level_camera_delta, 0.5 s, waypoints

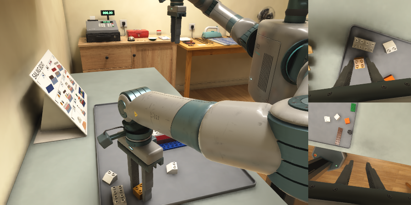R 109 203 1198, 0 100 0, -32 0 95, 43. L -37 476 456, 0 100 1, -65 0 76, 43. Camera 1295, 0 42 91, 100 0 0

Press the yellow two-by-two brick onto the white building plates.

R500500500 L501501500500500500457
